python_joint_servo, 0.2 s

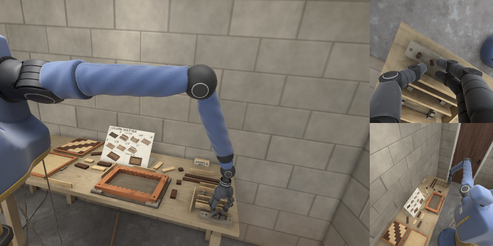R joints 55 107 -121 80 -28 18 -25, 75 -1022 55, -1 1 -100, -11 99 1, 18, tips 0 -22 177, 15 19 178, -15 19 178. Torso joints 919. Base. Camera -637 -642 790, 94 -18 -29, -16 -98 9
arm.servo_j([0.967, 1.862, -2.104, 1.396, -0.482, 0.321, -0.431])
arm.gripper.move(0.018)
arm.move_thumb(0.000, -0.022, 0.177)
arm.move_index(0.015, 0.019, 0.178)
arm.move_middle(-0.015, 0.019, 0.178)
torso.move(0.919)
base.move(0.000, 0.000, 0.000)

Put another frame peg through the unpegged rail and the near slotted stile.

arm.servo_j([0.970, 1.854, -2.121, 1.391, -0.465, 0.320, -0.424])
arm.move_thumb(0.000, -0.021, 0.177)
arm.move_index(0.015, 0.020, 0.178)
